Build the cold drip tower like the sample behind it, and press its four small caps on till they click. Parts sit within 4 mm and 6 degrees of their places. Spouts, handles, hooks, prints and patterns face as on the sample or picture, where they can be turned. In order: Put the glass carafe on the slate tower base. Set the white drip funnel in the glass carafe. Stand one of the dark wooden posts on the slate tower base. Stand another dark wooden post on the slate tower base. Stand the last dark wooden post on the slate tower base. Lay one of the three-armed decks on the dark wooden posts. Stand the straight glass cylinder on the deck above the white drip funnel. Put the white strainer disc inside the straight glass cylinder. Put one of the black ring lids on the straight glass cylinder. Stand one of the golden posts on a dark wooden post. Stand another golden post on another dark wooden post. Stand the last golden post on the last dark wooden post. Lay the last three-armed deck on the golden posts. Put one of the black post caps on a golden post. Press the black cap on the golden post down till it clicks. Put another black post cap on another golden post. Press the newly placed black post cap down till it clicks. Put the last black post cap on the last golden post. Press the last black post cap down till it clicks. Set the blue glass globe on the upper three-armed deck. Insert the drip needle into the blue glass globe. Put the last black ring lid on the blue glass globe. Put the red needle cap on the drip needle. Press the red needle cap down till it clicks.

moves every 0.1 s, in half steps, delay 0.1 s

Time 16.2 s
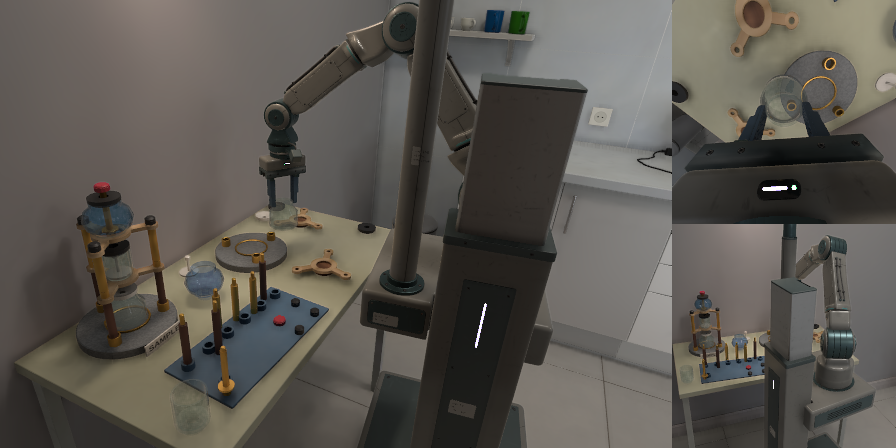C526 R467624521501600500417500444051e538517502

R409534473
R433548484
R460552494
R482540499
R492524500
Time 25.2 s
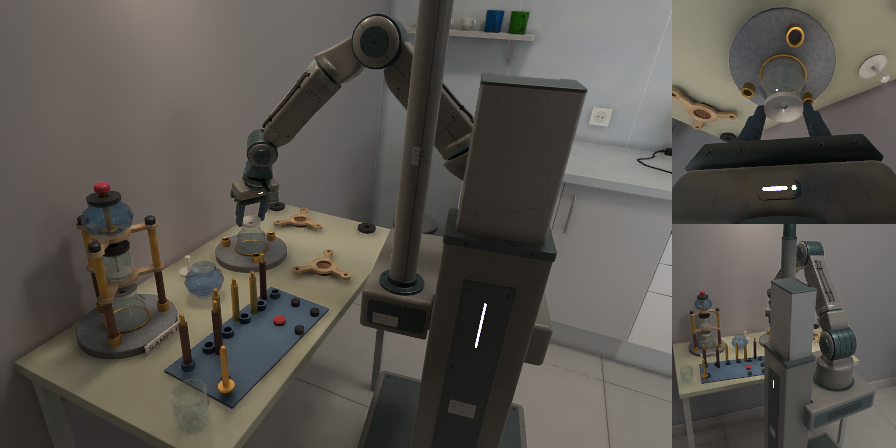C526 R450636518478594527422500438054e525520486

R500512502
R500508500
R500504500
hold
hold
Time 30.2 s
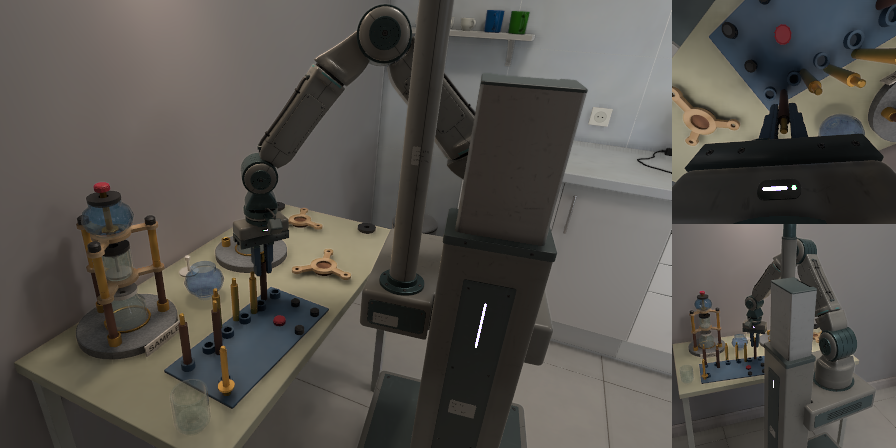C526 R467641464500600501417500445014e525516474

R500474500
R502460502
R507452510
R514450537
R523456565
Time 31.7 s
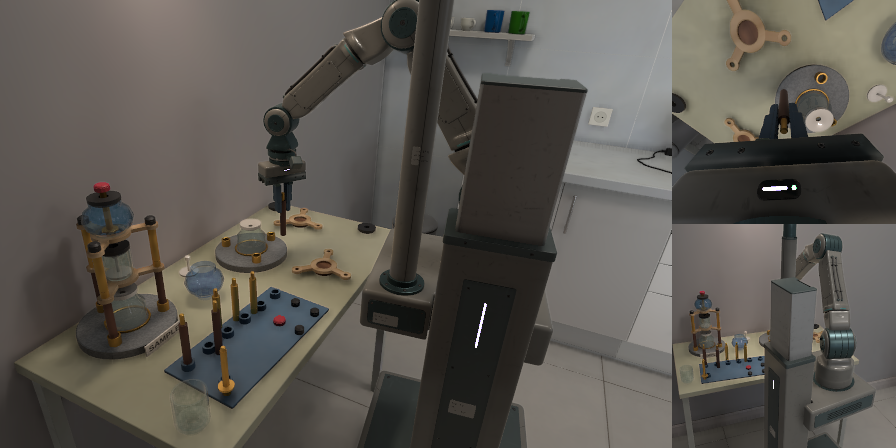C526 R471626520500600500417500444014e539514498

R456520568
R460522544
R471520521
R484516509
hold
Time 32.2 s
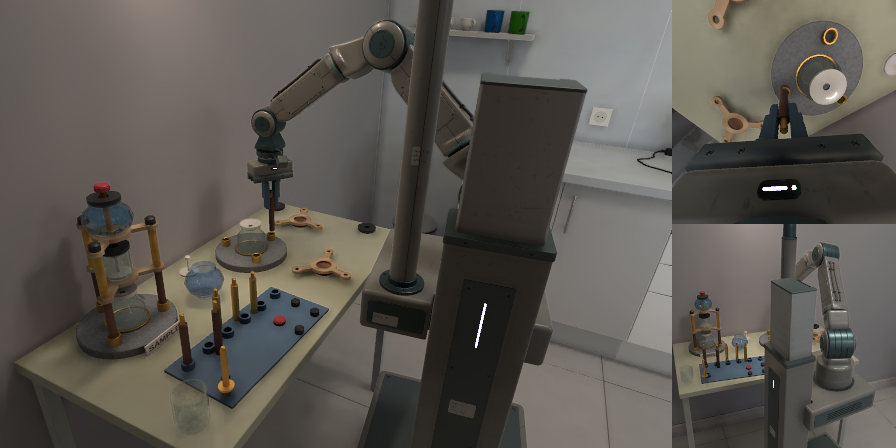C526 R462631531500600501417500444014e532524505

hold
hold
hold
hold
R500502500
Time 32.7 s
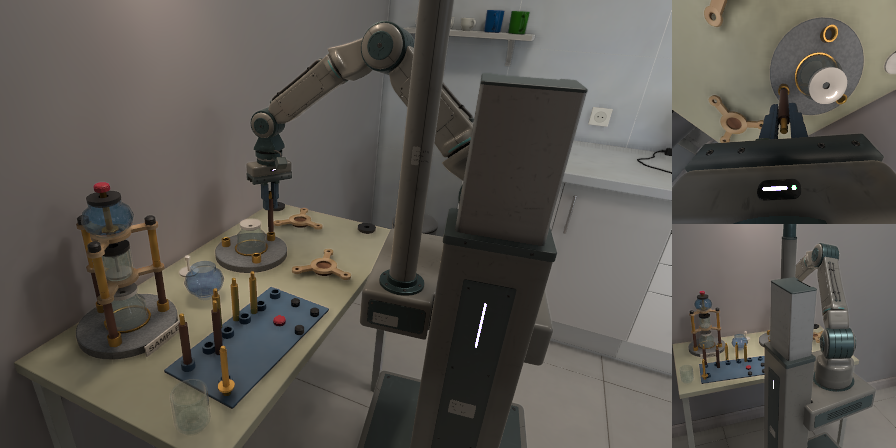C526 R462631531500600501417500444014e532524505

R500506500
R500510500
R500510500
R500510500
R500510500
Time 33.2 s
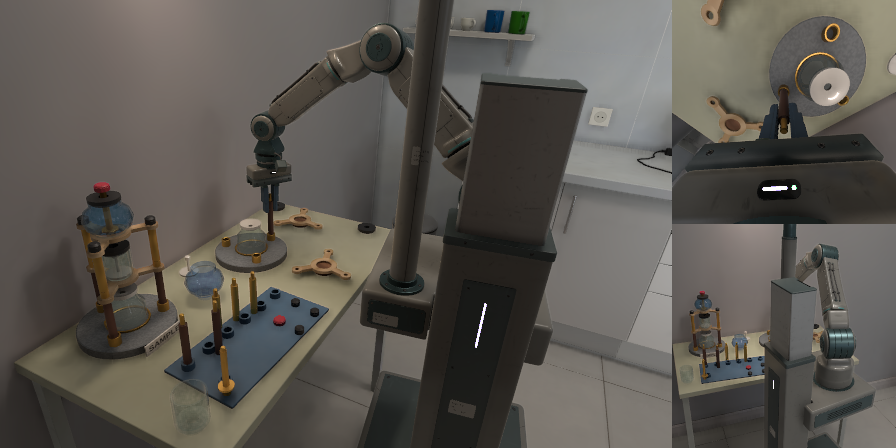C526 R462633531500600501417500444014e531525506

R500516500
R500526500
R500532500
R500534500
R500528498
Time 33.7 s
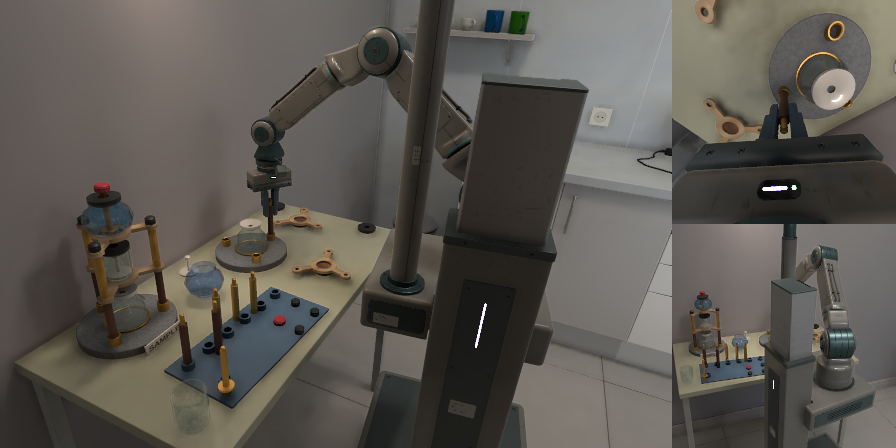C526 R462638532500600501417500444014e529527507

hold
hold
R500506498
R500502498498500500517
R500500498
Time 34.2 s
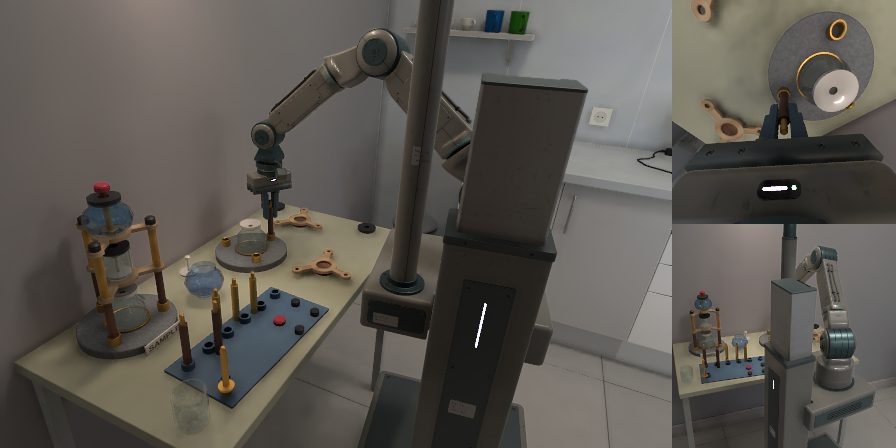C526 R462638531500600501417500444018e529527507

hold
R500498500
hold
hold
R500484500
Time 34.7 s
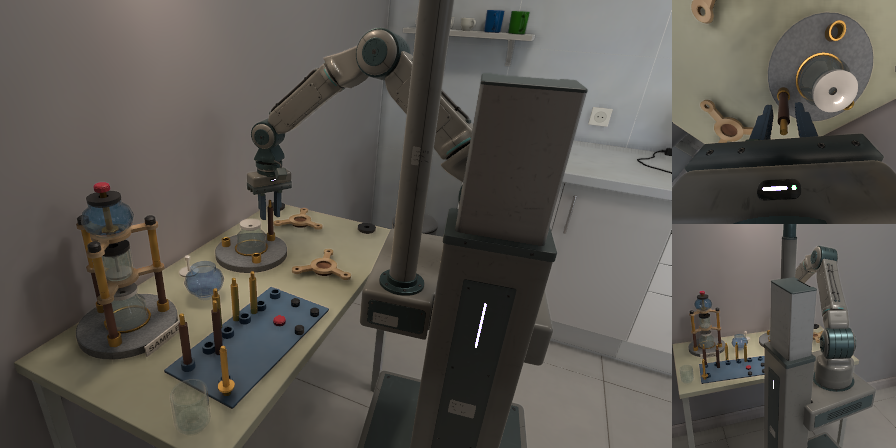C526 R462638531500600500417500444031e529527507

R500468500
R502454500
R502450500
R502446504
R500448500
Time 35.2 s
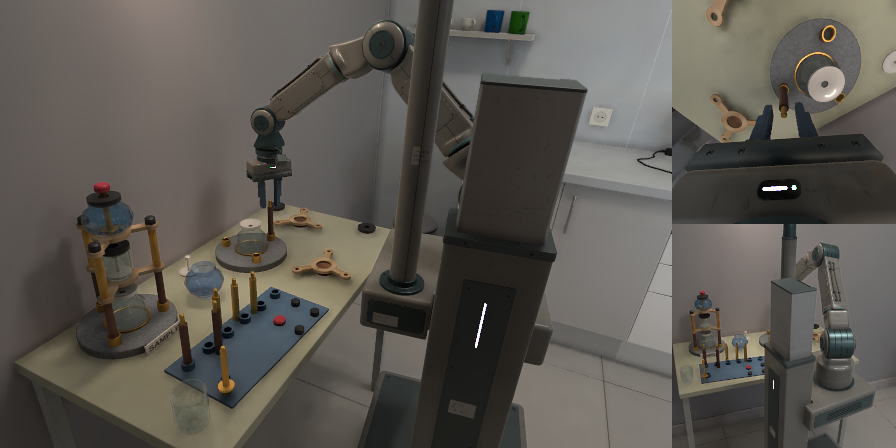C526 R462627532500600501417500444031e533522504

R497456472500496500500
R493466434500492500506
R489476405500488500500
R490484393500484500500
R490492389500482500500
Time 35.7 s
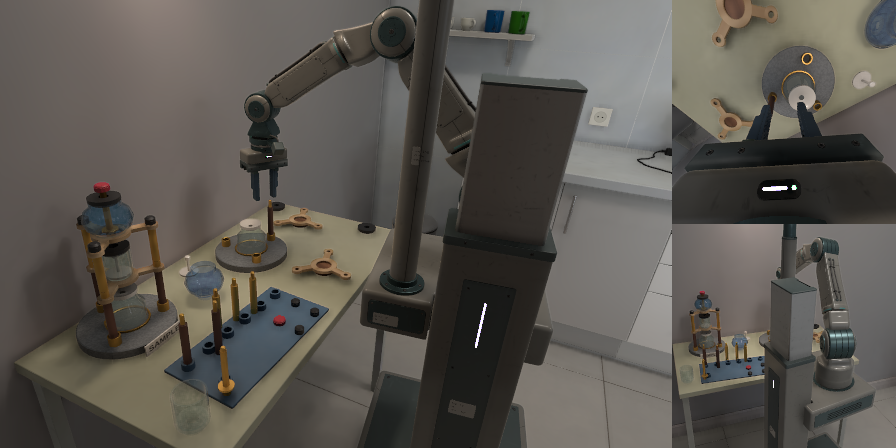C526 R460618514499600501422500438037e535516496

R490494387500482500500
R490496387500482498500e494490466
R490496387500482500500
R492496387500482500500
R492498387500482500500
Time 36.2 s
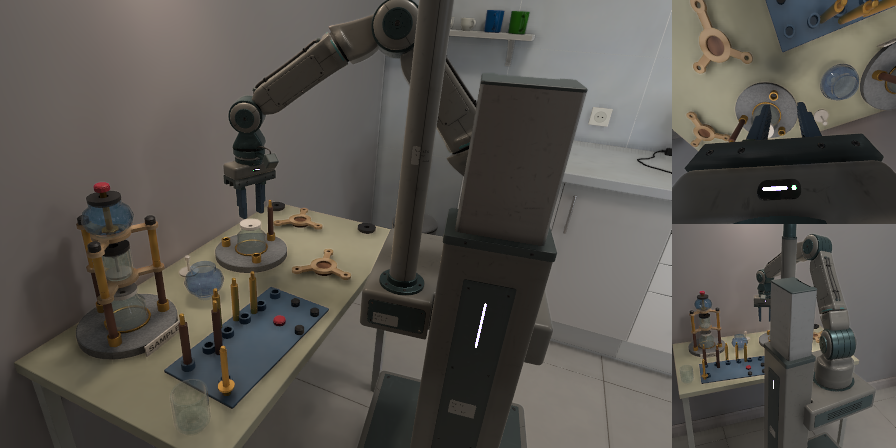C526 R457617483499600501434500425037e533513485

R492500387500482500500
R492500387498482500500
R492500387498482500500
R492502389500482500500
R492504387500482500500
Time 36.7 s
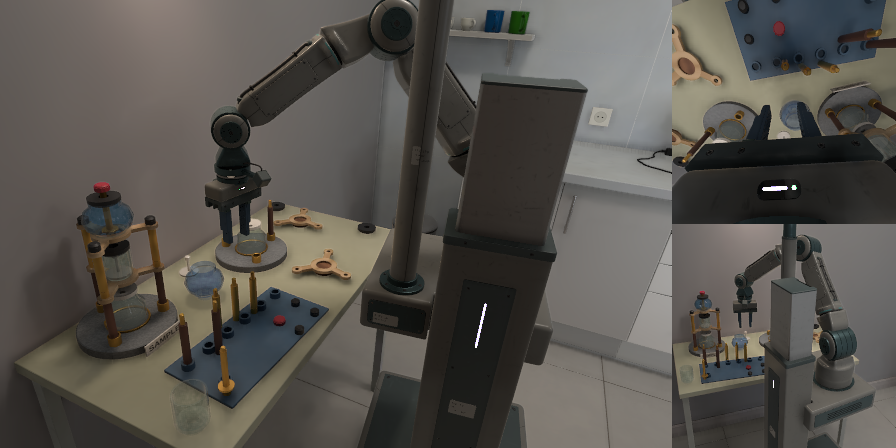C526 R454617453499600500447500415037e528514474

R492504387500482500500
R494506388500482500500
R496510392500484500500
R499516404500486500500
R502520424498488500500
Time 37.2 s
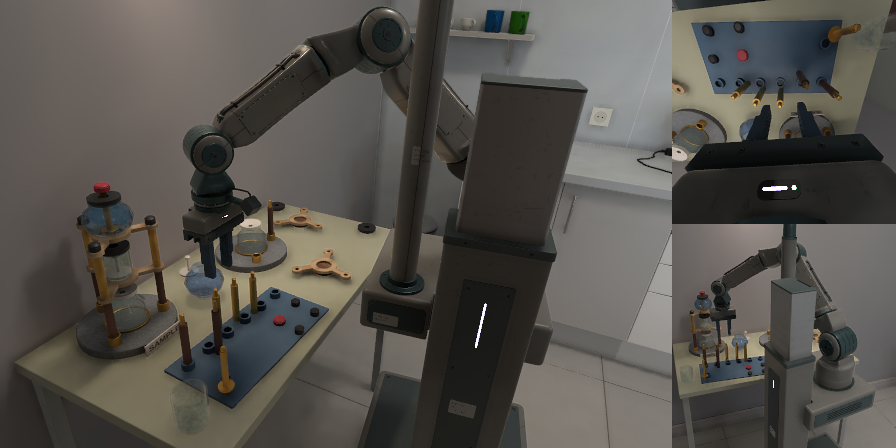C526 R453620424500600501461501408037e521519461

R502520454
R501518482
R500512498
hold
hold
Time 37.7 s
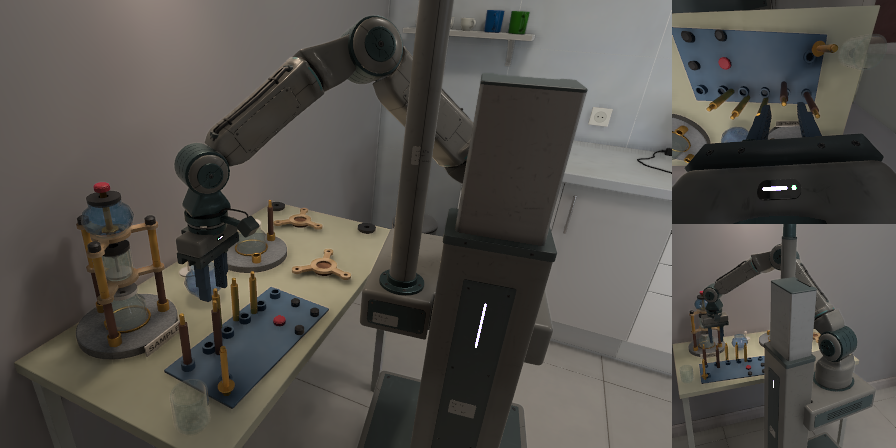C526 R453624418500600500463500407037e518522459

hold
hold
R500512500
R500526500
R500544500
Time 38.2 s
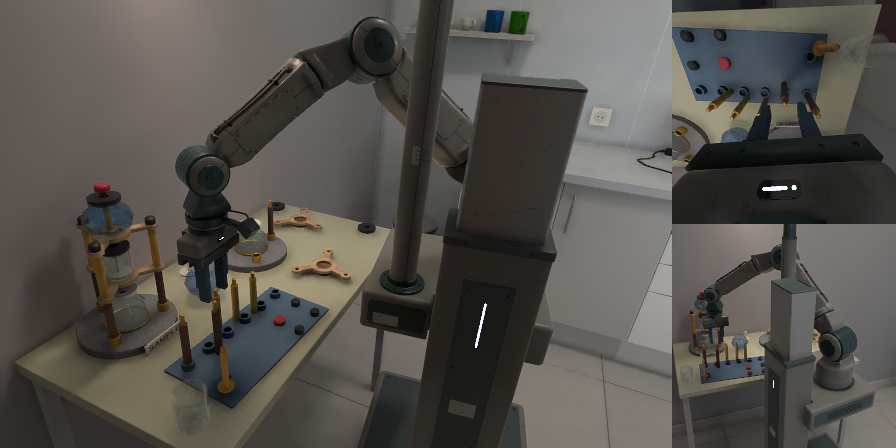C526 R453626418500600500463500407037e517523458

R500556500
R500558500
R500552500
R500536500
R500522500
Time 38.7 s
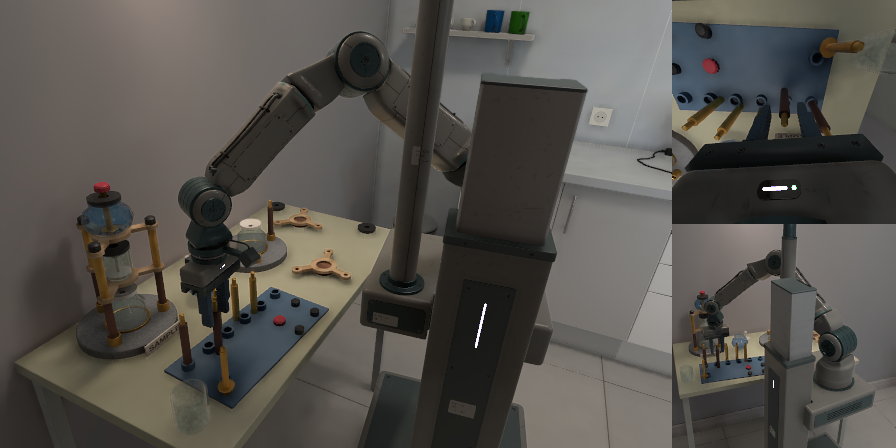C526 R453640418500600500464500407037e512529457

R500508500
R500502500
hold
R500500500500500500463
hold
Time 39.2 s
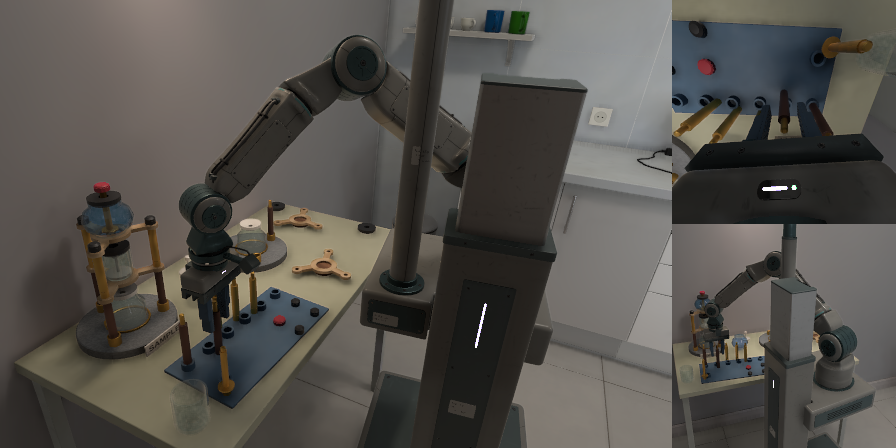C526 R453641418500600500464500407033e512529457

hold
hold
hold
hold
R500486500
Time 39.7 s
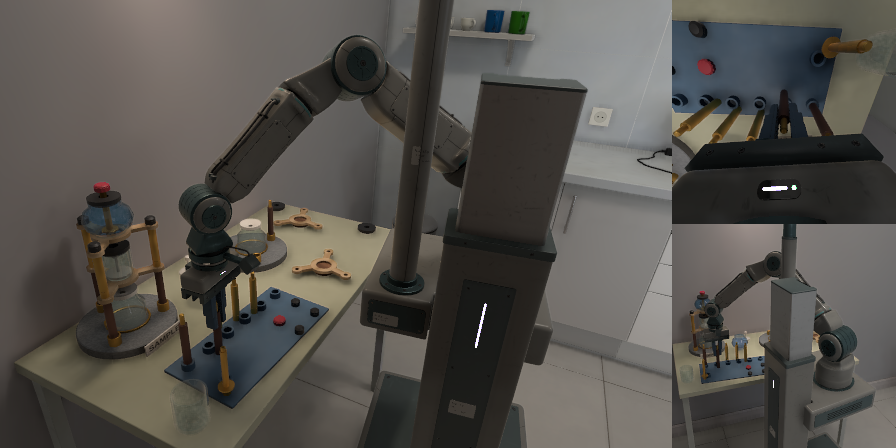C526 R453641418500600500464500407014e512529457

R500468502
R496448504
R488436507
R471426521
R454422540
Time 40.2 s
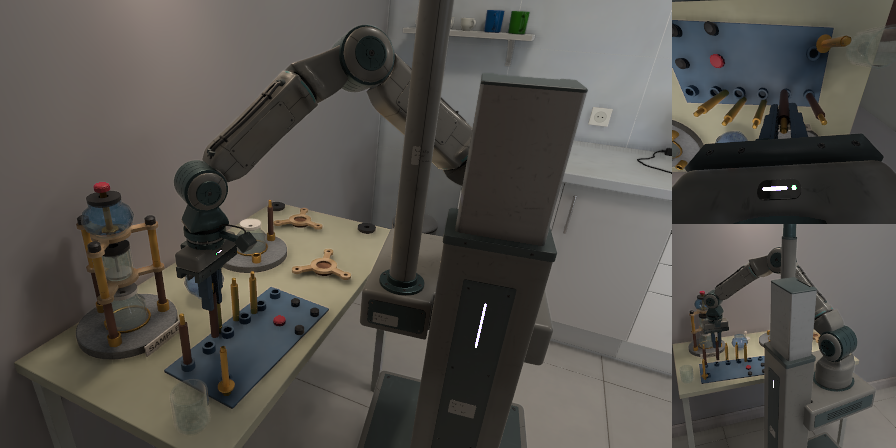C526 R449627420499600500464500407014e516524459

R445434559
R442452573
R447470587
R455482596
R465492602
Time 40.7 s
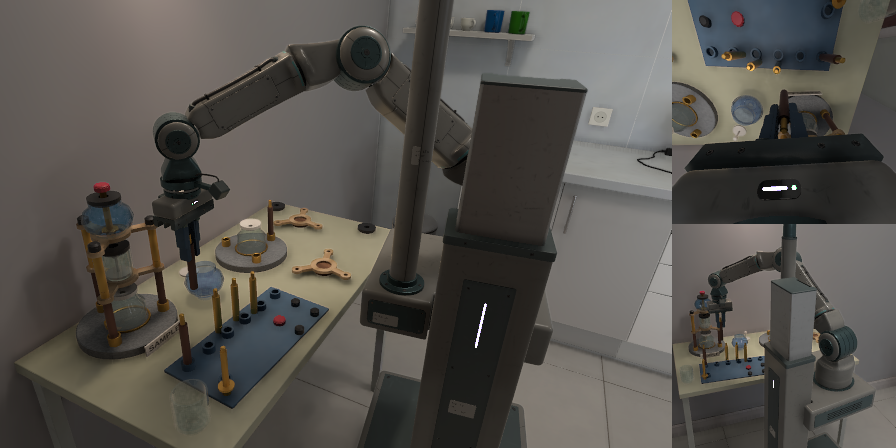C526 R435615441500600500463500407014e514527468

R473500605
R480508607
R486512607
R492514608
R497516606
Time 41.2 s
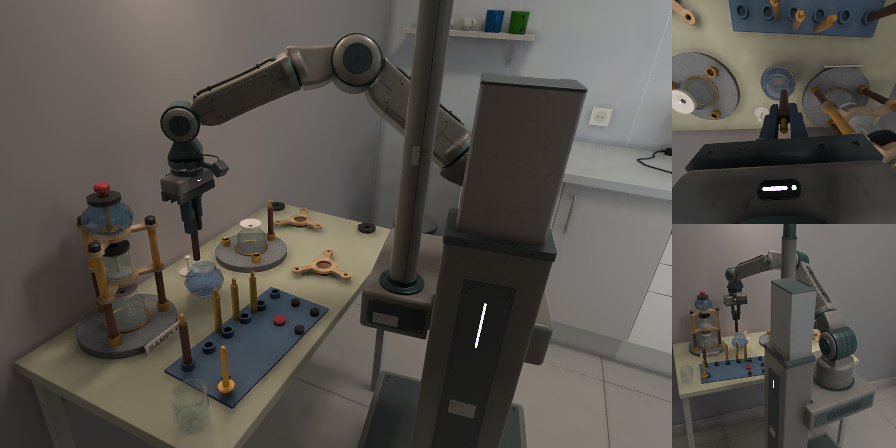C526 R431617470500600500463500407014e514530481

R499518606
R502520606
R506522606
R506524606e507524554
R506524606
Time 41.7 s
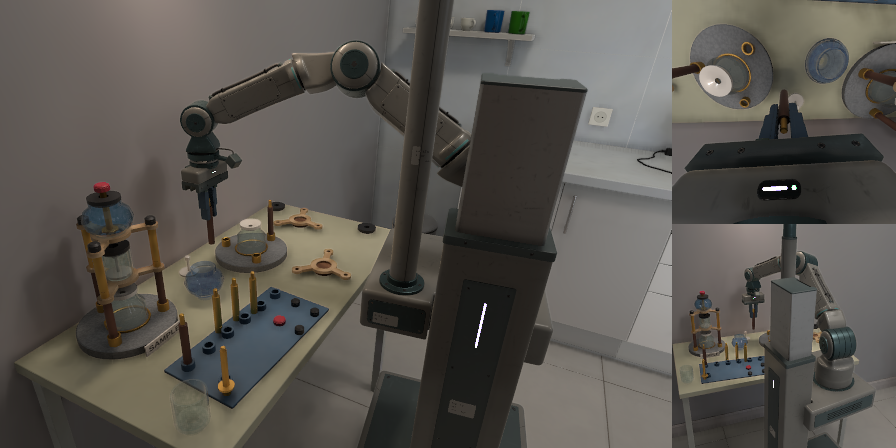C526 R432623498500600500463500407014e515535495

R509528603
R508528587
R504528568
R502522542
R501516520
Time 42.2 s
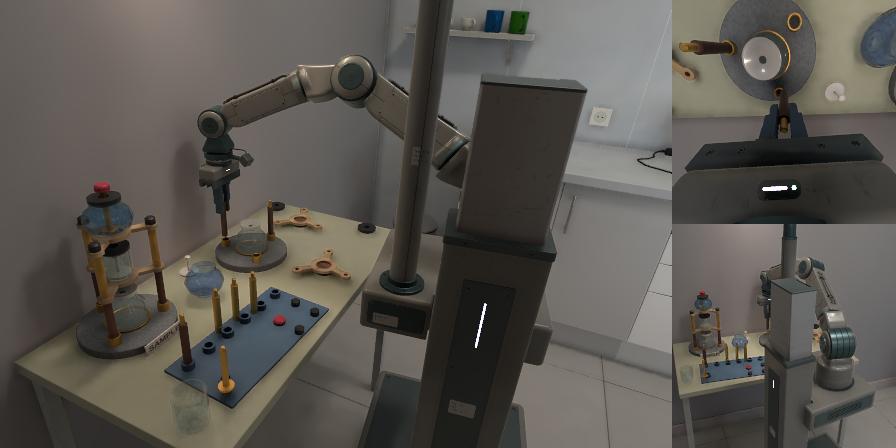C526 R433630519500600500463500407014e515542504

R500508506
hold
R500500500
hold
hold
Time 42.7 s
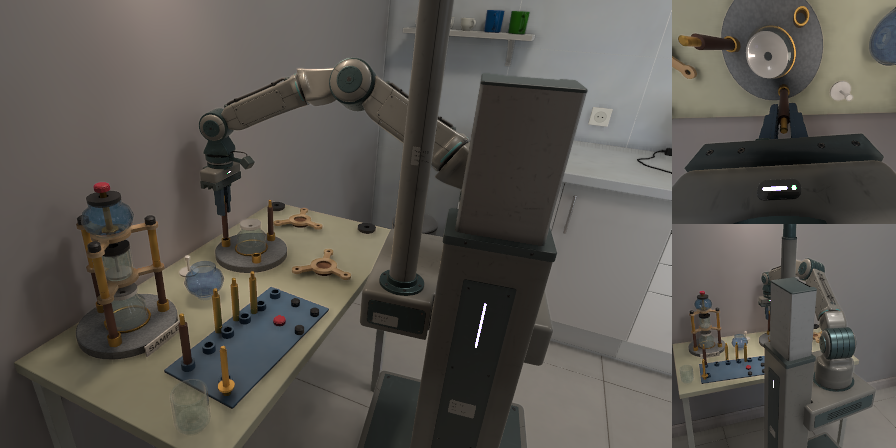C526 R433631520500600501463501407014e515543504

R500502500
R500506500
R500508500
R500508500
R500508500
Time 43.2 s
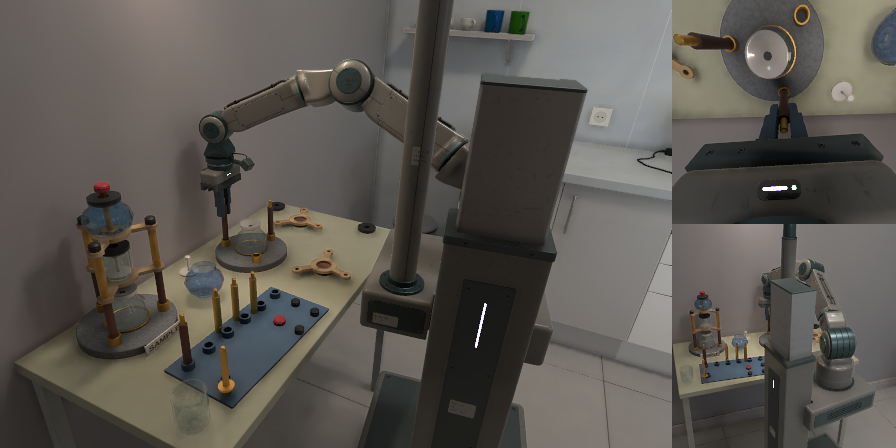C526 R433633520500600500463501407014e514544505

R500510500
R502516500
R502526500
R502532500
R502536500
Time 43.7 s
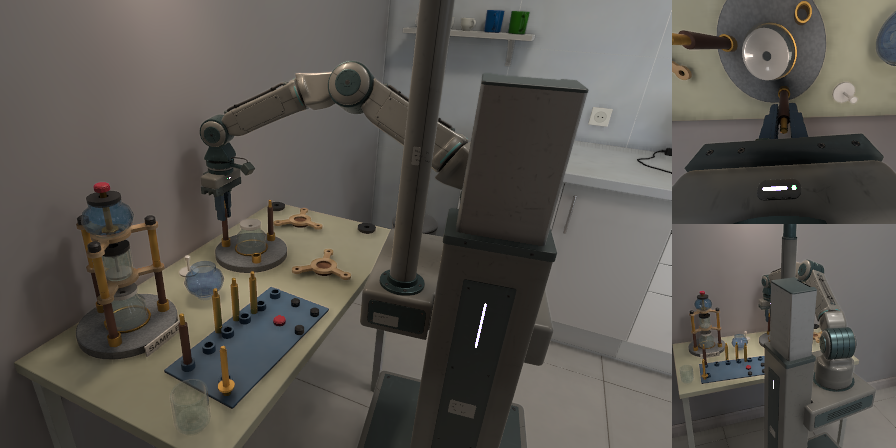C526 R433636520500600501463500407014e514545505

hold
R502518500
hold
hold
R502508500
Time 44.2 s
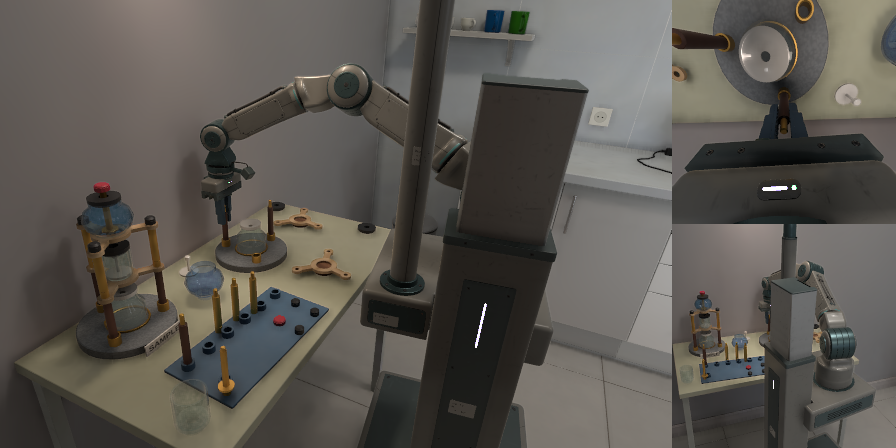C526 R433638520500600501463500407014e513546505

R502502500500500500517
R502500500
hold
hold
R500498498
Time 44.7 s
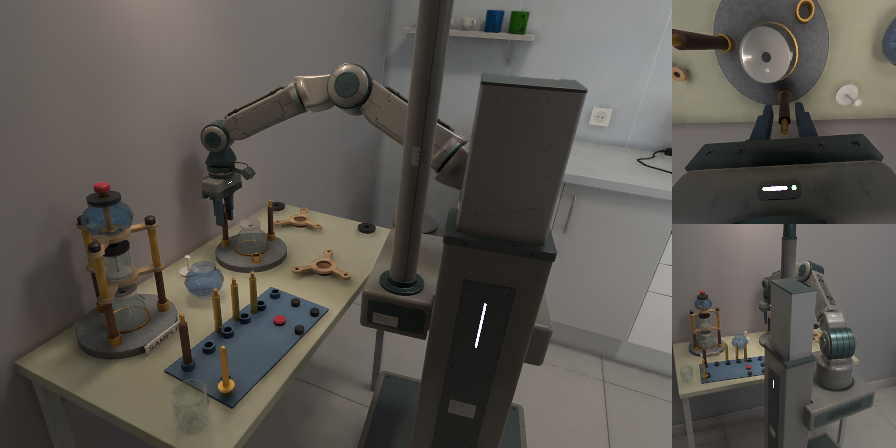C526 R433638520500600501463501407031e514546505

hold
hold
hold
R500486500
R500468500
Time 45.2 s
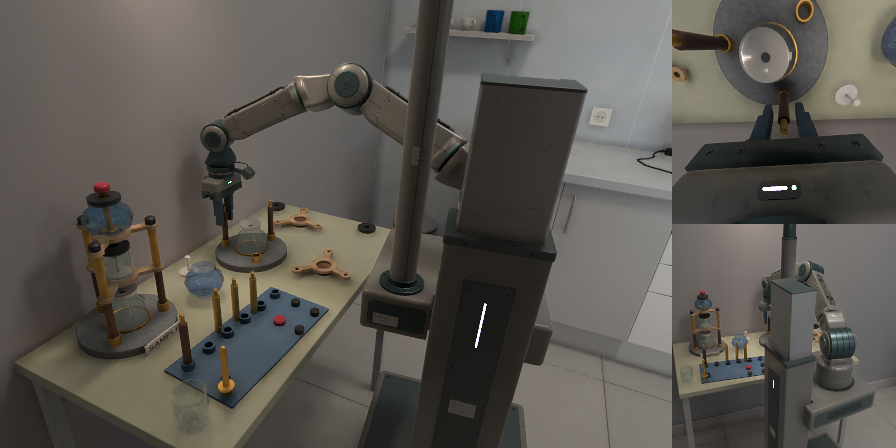C526 R433637520500600501463500407031e514545505

R500442500
R502424500
R510410493
R515412487
R513444489500498498500e518478503
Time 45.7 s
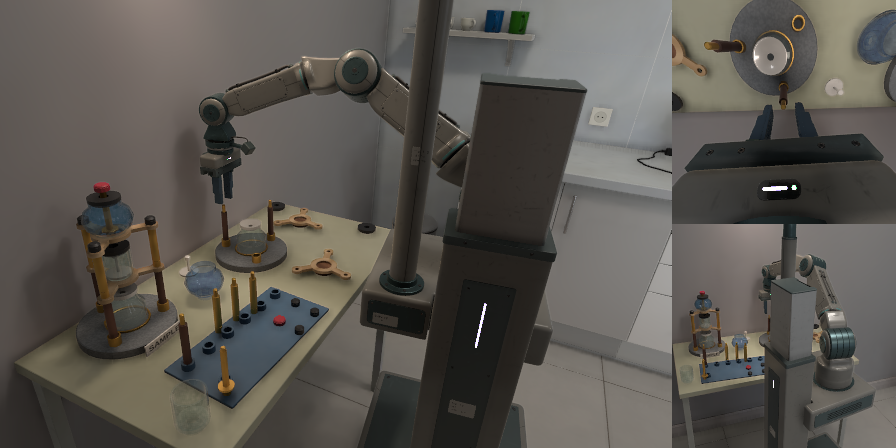C526 R435617519499600501463500407031e519536502

R504482496e509502518
R500502502498500500506e505512522
R507490476e508488498
R517472435500498500500e517460475
R519466405
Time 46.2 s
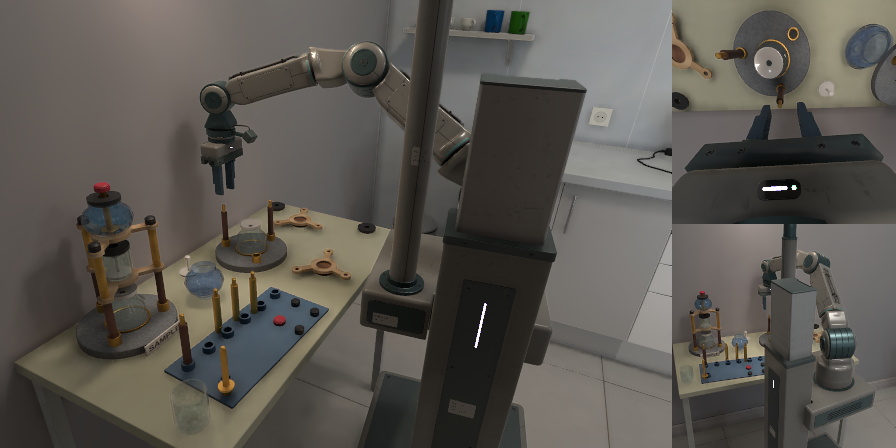C526 R437612512500600500464500407037e522532503

R515478395500498500500
R510490392500498500500
R508496392500498500500
R506500392500498500500
R504502392
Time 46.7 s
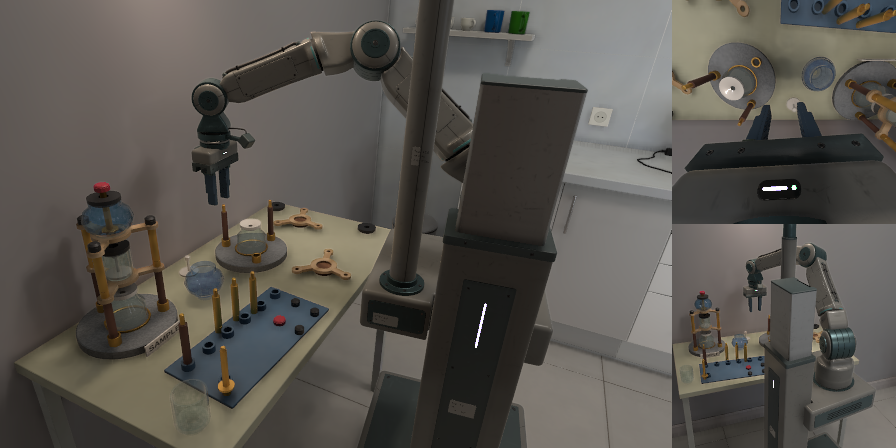C526 R439609483499600501466500406037e523524491

R504504392500498500500
R503506394500496500500
R501510394
R502510392498498500500
R502512392498498500500
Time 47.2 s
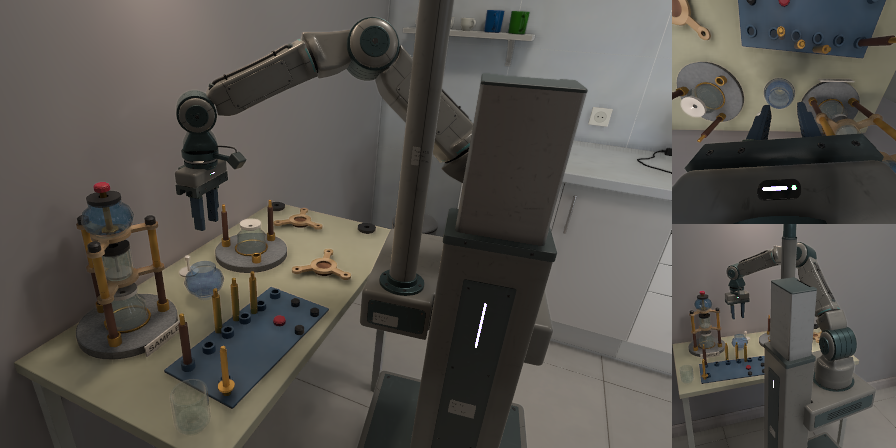C526 R439611454499600500468500405037e519523479

R501514394500498500500
R501516394500498500500
R501518394500496500500
R503520396
R503524396e477526451
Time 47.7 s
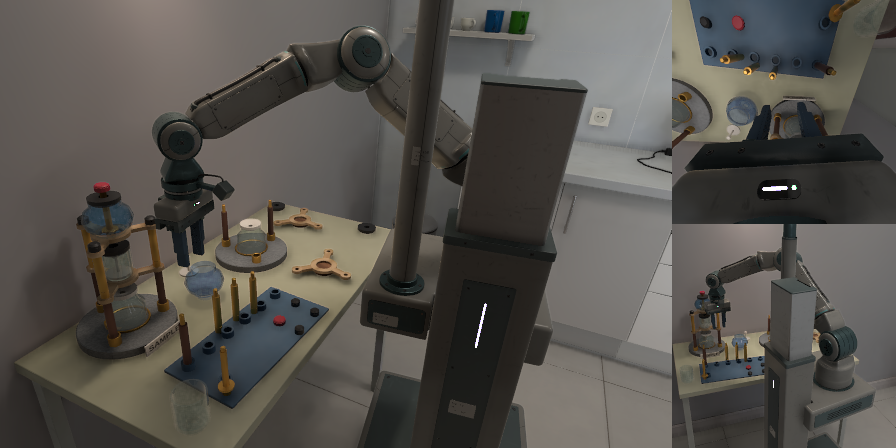C526 R440616426500600501471500404037e513528464

R505528406500498500500
R506530424
R505528448
R503522474e490516493
R503512490e494510506
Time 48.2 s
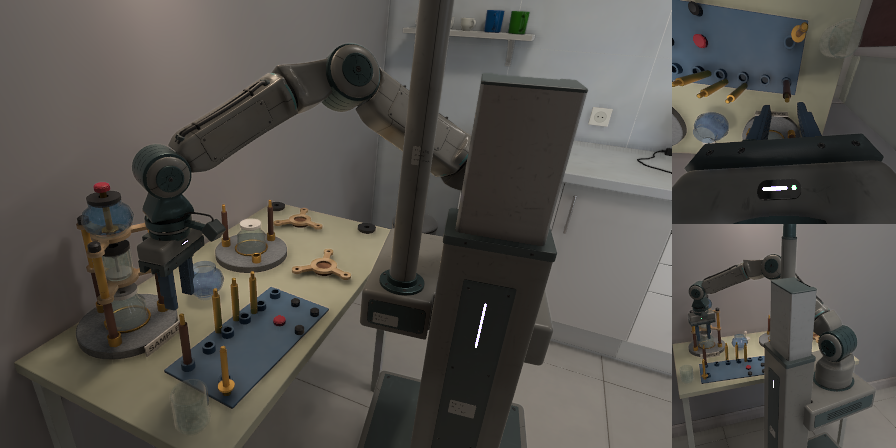C526 R441623408500600501472501404037e508534455

hold
hold
R500500500
hold
hold
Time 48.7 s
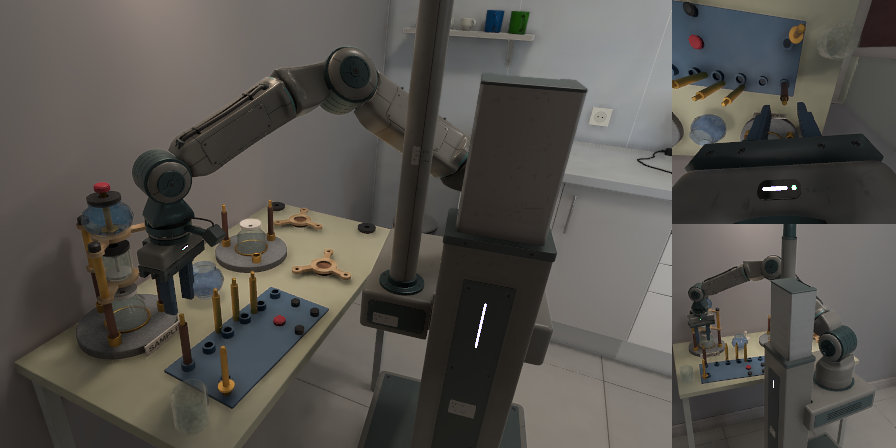C526 R441624408500600500471500404037e508535456

R500502500
R500510500
R500524500
R500542500
R500556500
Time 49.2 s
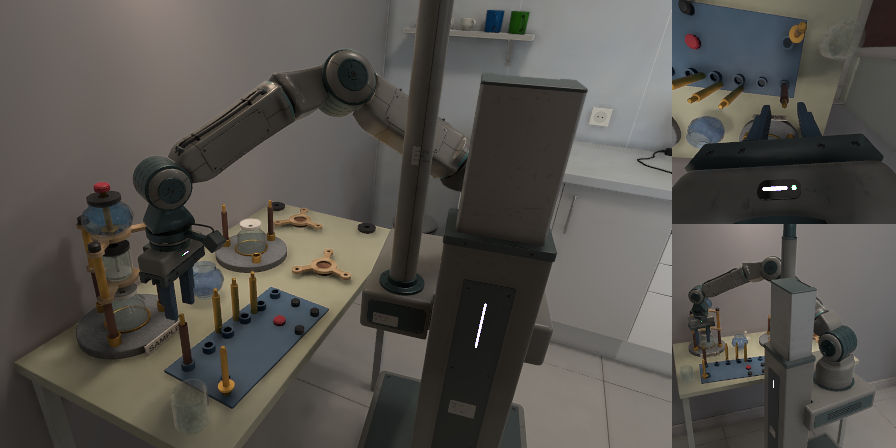C526 R441629408500600501472500404037e507537455

R500558500
R500552500
R500536500
R500522500
hold
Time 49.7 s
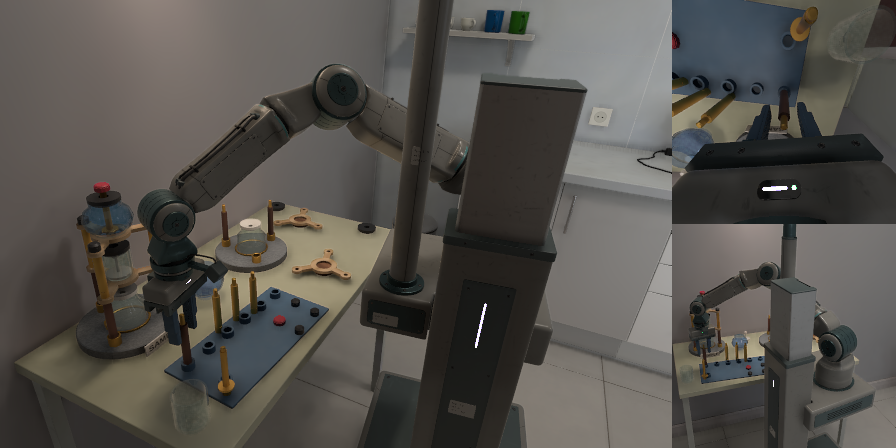C526 R441641408500600500472500404037e504542454

hold
R500500500
R500500500500500502463
hold
hold
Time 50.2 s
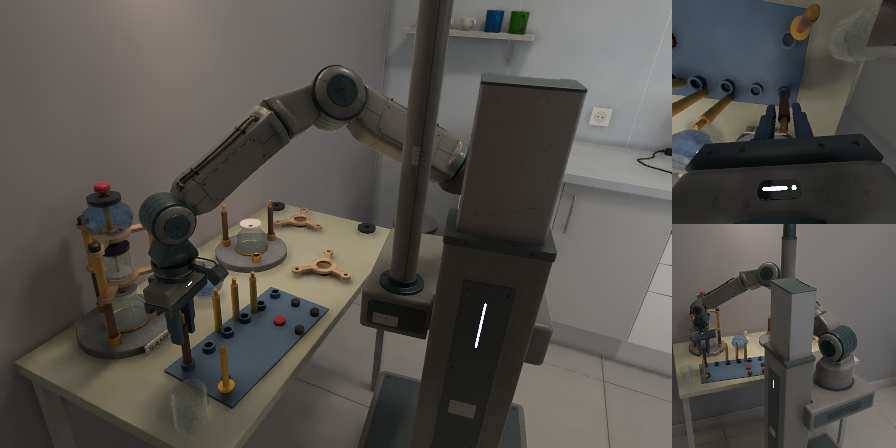C526 R440641408499600500472500404014e504542454

hold
hold
hold
R502486500
R502470502
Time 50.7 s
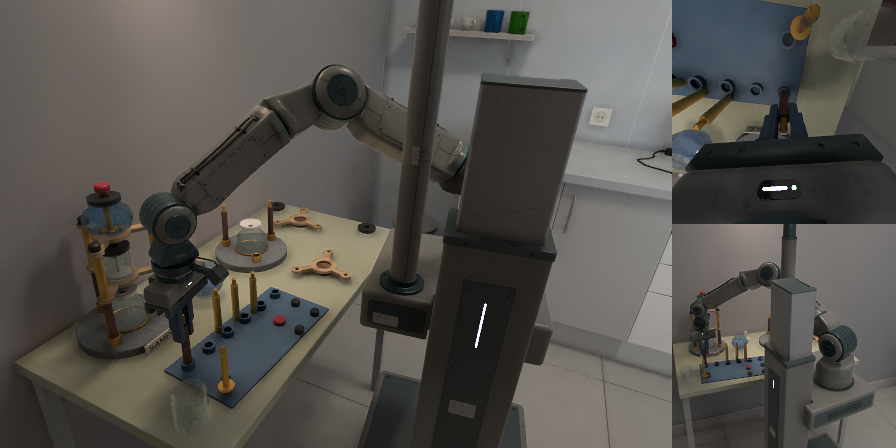C526 R441640408499600500472500404014e504541454

R498452506
R495440512
R492428534
R491424560
R494436584
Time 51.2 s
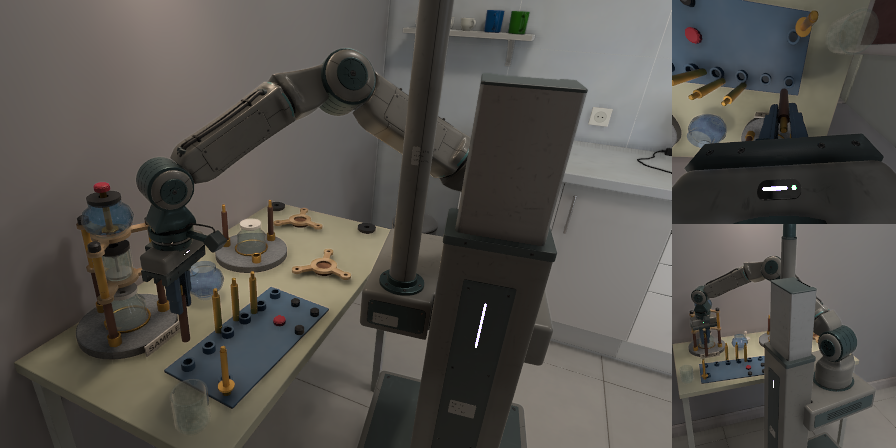C526 R439624415499600501472500404014e509533459

R501454594
R507468600
R511478605
R514488607e529478564
R516494607
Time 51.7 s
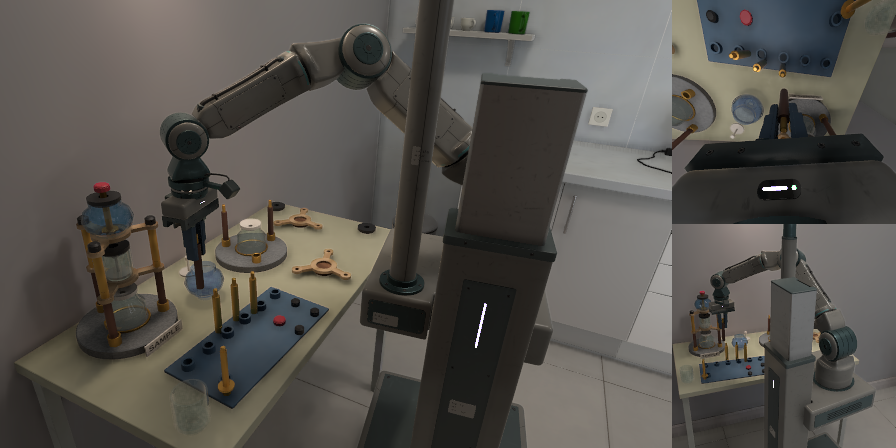C526 R441615442499600500472500404014e517525475

R518500607
R523504605
R525510605
R525514605
R527518604
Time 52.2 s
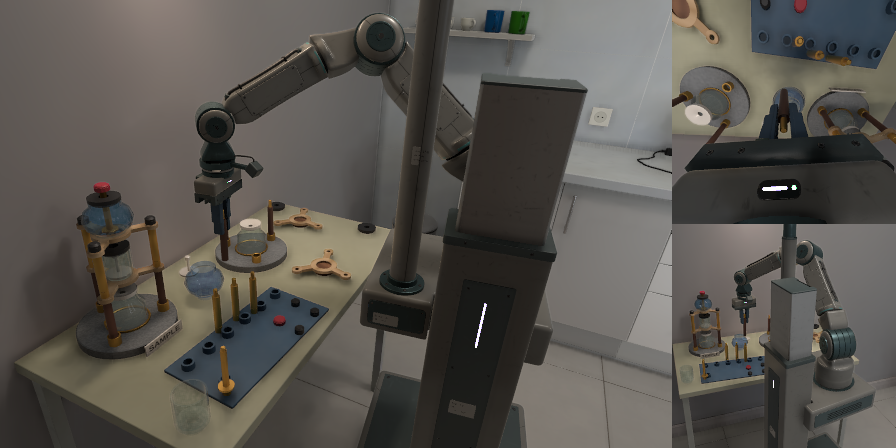C526 R447617471499600500472500404014e525521489

R529524602
R531530598
R531536592
R528540578
R523540557
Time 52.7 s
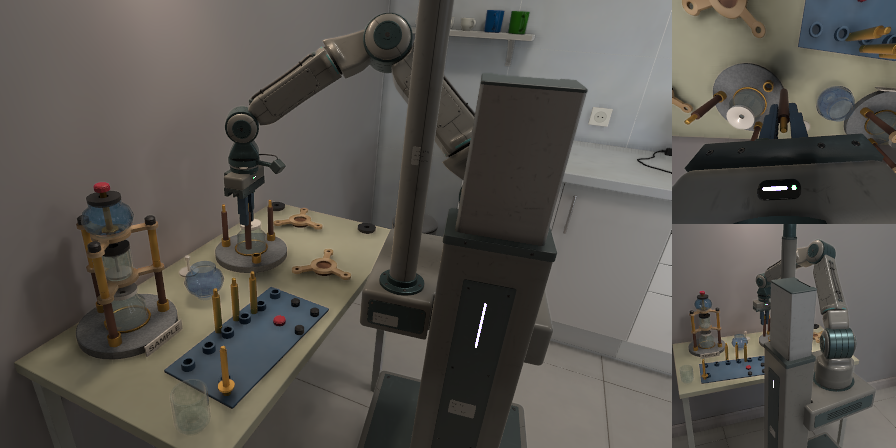C526 R455626496499600500472500404014e531522501

R514532533
R507522514
R502510504
hold
hold
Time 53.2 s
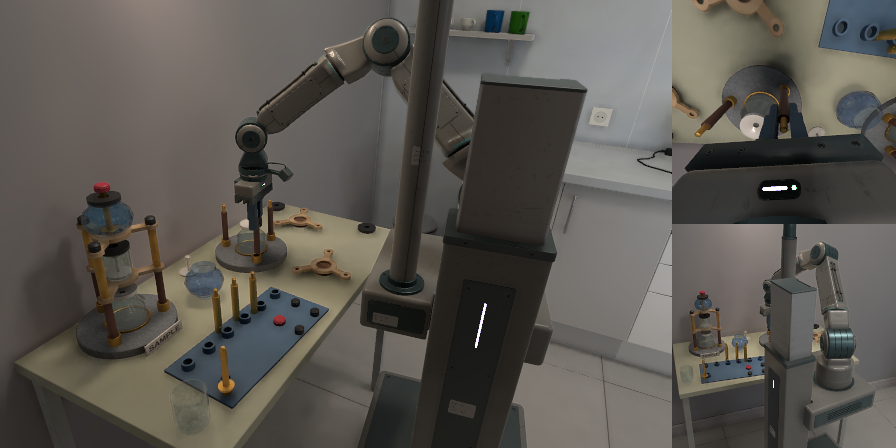C526 R457631500499600501472500404014e531523503

R500500500
hold
hold
hold
R500502500
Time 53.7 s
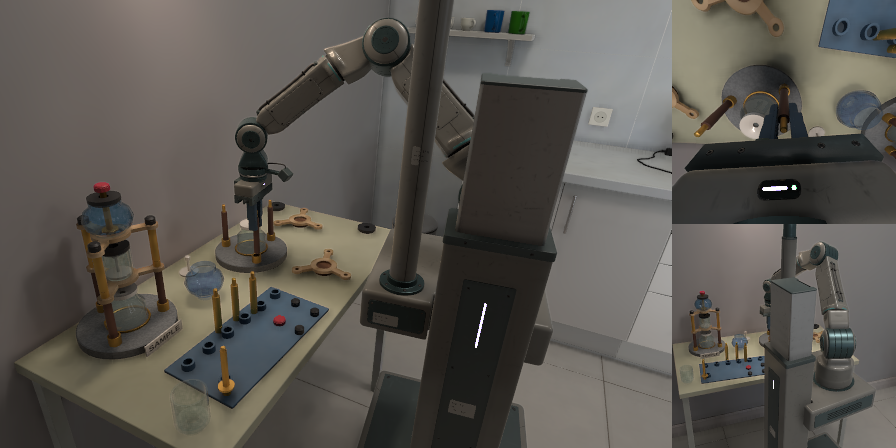C526 R457631500499600501472500404014e531523503

R498504500
R498508500
R500510500
R502510500
R500510500
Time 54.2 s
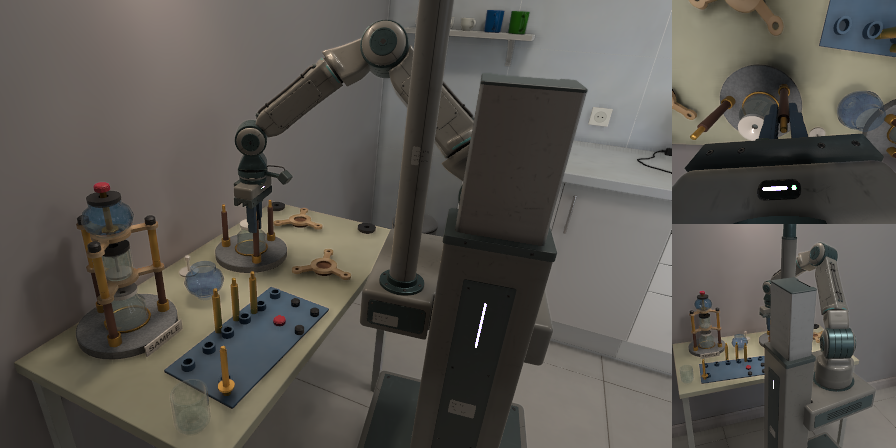C526 R457633500499600501472500404014e530524504

R500516500
R500528500
R502532500
R502534500
R502528500
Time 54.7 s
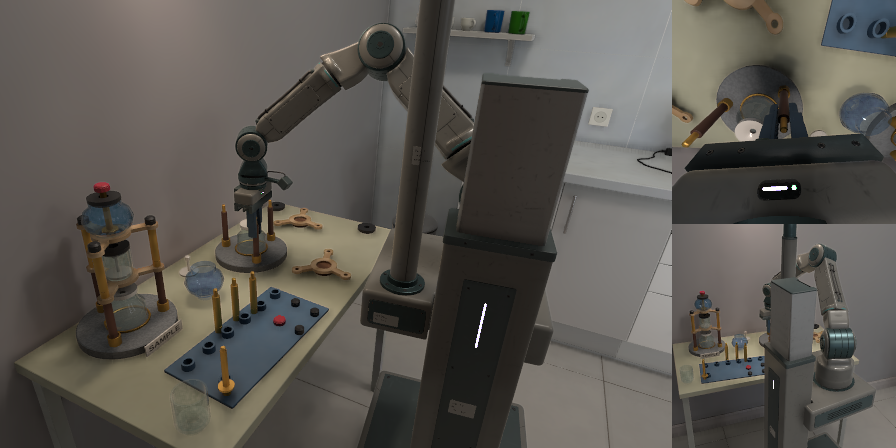C526 R457637500499600501472500404014e528526504

hold
hold
R502506500
R502500500500500498517
hold
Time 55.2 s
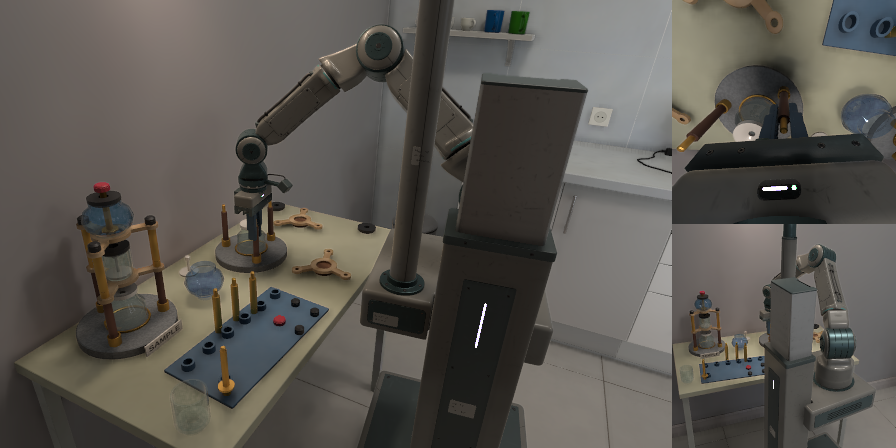C526 R457638500499600501472500404015e528527504

hold
hold
hold
hold
R500486500
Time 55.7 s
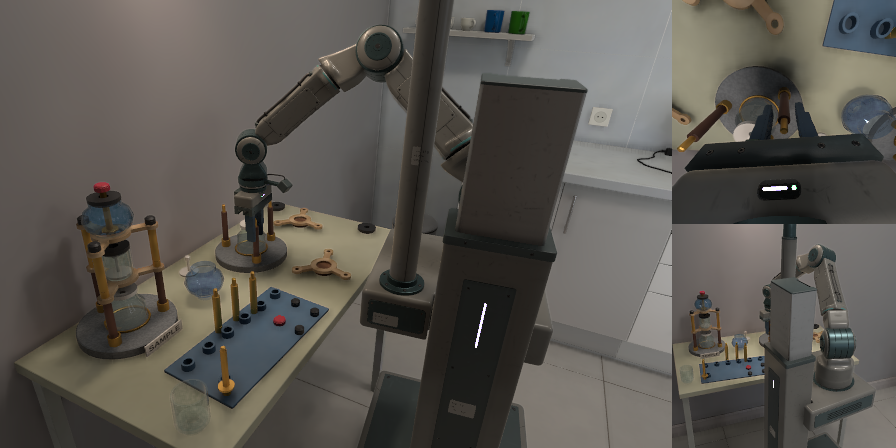C526 R457638500500600501472501404031e528527504

R500470500e516488505
R502454500
R502446500
R500442500
R506442502
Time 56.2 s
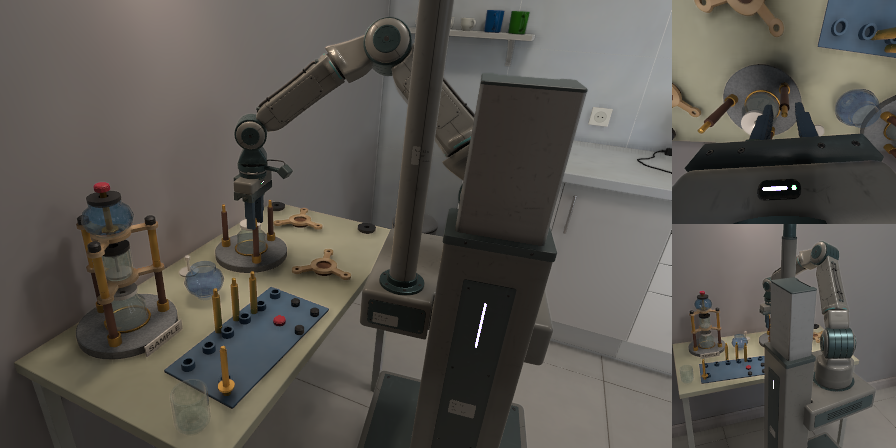C526 R457626500499600501472501404031e533522503

R534452504
R566466501500504500540
R588492497500512500540
R599516491500518500540
R601532489498522500520
